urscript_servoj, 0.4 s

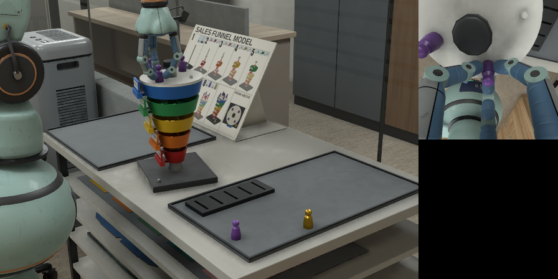R joints -3 -6 127 -1 51 109, 318 15 1055, 0 -1 -100, -26 -97 1, 16, tips 0 -16 145, 14 8 146, -14 8 146. Torso joints 275. Base. Camera -327 -1188 1389, 51 79 -34, 83 -55 -3
servoj([-0.0558, -0.1056, 2.2168, -0.0212, 0.8899, 1.9027])
rq_move(226)
set_thumb([0.000, -0.016, 0.145])
set_index([0.014, 0.008, 0.146])
set_middle([-0.014, 0.008, 0.146])
set_torso([0.275])
set_base([0.000, 0.000, 0.0000])

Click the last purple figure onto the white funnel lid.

servoj([-0.0556, -0.1057, 2.2166, -0.0208, 0.8907, 1.9023])
rq_move(192)
set_thumb([0.000, -0.026, 0.146])
set_index([0.022, 0.013, 0.146])
set_middle([-0.022, 0.013, 0.146])
set_base([0.000, 0.000, 0.0005])
